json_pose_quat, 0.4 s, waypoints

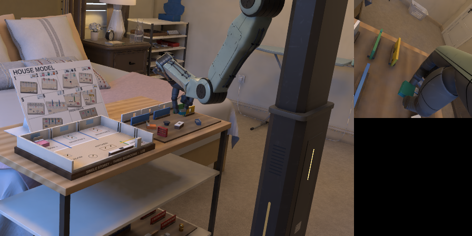R 569 -297 70, 0 0 -100, -31 -95 0, 13, tips 19 33 148, 21 78 150, 8 54 77, -13 50 68. Base. Camera -610 1330 658, 57 -77 -30, -78 -61 10
{"arm": {"position": [0.569, -0.297, 0.070], "rotation": [0.000, 0.987, -0.158, -0.002], "gripper": 0.013, "thumb": [0.019, 0.033, 0.148], "index": [0.021, 0.078, 0.150], "middle": [0.008, 0.054, 0.077], "ring": [-0.013, 0.050, 0.068]}, "base": [0.000, 0.000, 0.000]}

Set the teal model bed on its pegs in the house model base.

{"arm": {"position": [0.571, -0.289, 0.076], "rotation": [0.000, 0.991, -0.137, -0.003], "gripper": 0.000, "thumb": [0.021, 0.051, 0.144], "index": [0.023, 0.060, 0.145], "middle": [0.008, 0.054, 0.076], "ring": [-0.013, 0.051, 0.067]}}
